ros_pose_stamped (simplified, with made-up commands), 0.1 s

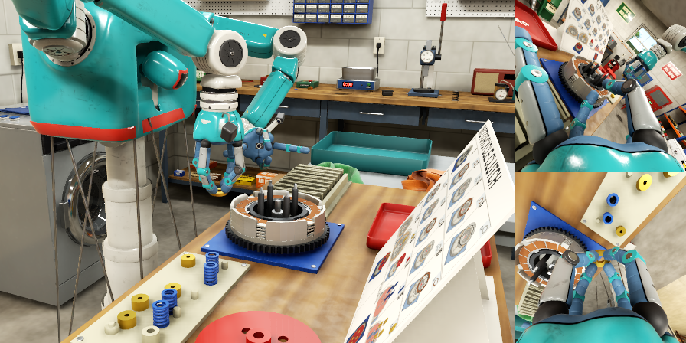R 385 -348 995, 0 -1 -100, -97 25 0, 15, tips 0 -12 122, 15 0 122, 0 16 123, -16 0 122. L 388 -44 979, 52 -85 1, 0 2 100, 12, tips 0 13 123, 96 0 109, 0 -13 123, -93 0 111. Base. Camera 657 -1074 1242, -26 92 -28, 96 28 2
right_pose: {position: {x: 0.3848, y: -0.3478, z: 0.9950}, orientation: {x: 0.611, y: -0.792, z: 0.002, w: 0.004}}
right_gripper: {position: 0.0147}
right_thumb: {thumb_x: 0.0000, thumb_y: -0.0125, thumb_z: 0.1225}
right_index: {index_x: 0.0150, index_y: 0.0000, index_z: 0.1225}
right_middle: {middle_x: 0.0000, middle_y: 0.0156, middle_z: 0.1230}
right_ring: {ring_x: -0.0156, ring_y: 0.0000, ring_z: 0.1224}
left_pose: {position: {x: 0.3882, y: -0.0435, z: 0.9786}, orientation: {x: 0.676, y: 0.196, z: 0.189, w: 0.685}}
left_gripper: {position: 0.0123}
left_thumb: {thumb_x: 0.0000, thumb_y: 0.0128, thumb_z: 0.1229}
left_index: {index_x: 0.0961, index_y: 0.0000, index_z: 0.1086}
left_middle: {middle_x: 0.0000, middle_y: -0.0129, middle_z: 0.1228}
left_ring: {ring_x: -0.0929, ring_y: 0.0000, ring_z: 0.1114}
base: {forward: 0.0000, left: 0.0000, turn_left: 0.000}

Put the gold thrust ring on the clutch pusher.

right_pose: {position: {x: 0.4093, y: -0.3009, z: 0.9976}, orientation: {x: 0.638, y: -0.770, z: 0.002, w: 0.004}}
right_gripper: {position: 0.0000}
right_thumb: {thumb_x: 0.0000, thumb_y: -0.0079, thumb_z: 0.1206}
right_index: {index_x: 0.0089, index_y: 0.0000, index_z: 0.1198}
right_middle: {middle_x: 0.0000, middle_y: 0.0076, middle_z: 0.1198}
right_ring: {ring_x: -0.0083, ring_y: 0.0000, ring_z: 0.1186}
left_pose: {position: {x: 0.3880, y: -0.0436, z: 0.9787}, orientation: {x: 0.676, y: 0.195, z: 0.189, w: 0.685}}
left_thumb: {thumb_x: 0.0000, thumb_y: 0.0124, thumb_z: 0.1232}
left_index: {index_x: 0.0957, index_y: 0.0000, index_z: 0.1089}
left_middle: {middle_x: 0.0000, middle_y: -0.0128, middle_z: 0.1229}
left_ring: {ring_x: -0.0962, ring_y: 0.0000, ring_z: 0.1083}
